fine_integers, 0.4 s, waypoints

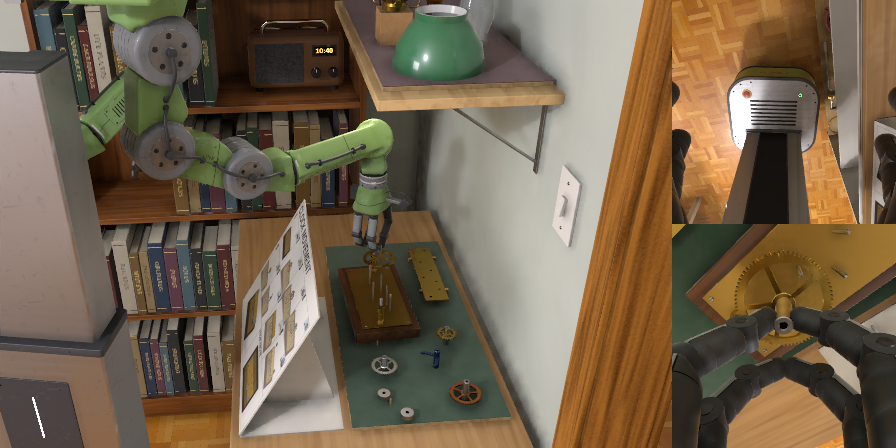R 360 -536 153, 0 -1 -100, -92 39 0, 5, tips 18 -11 146, 18 11 146, -18 5 144, -18 -5 144. L 458 -43 260, 0 0 -100, 0 -100 0, 126, tips 18 74 147, 18 -74 147, -18 -74 147, -18 74 147. Base. Camera -1007 -614 983, 86 10 -50, 11 -99 0
36047,-53577,15348,17282,-26183,108,541,1843,-1051,14591,1842,1090,14584,-1842,530,14377,-1842,-532,14377,45760,-4329,26021,-31394,-1,32,12610,1843,7401,14657,1842,-7408,14653,-1842,-7408,14653,-1842,7409,14653,0,0,0

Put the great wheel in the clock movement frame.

37421,-51557,13790,16460,-26796,15,0,1843,196,14041,1842,-757,13740,-1842,-719,13727,-1842,718,13727,45759,-4345,26024,-31409,-2,12,12610,1843,7401,14657,1842,-7408,14653,-1842,-7408,14653,-1842,7409,14653,1,-21,7
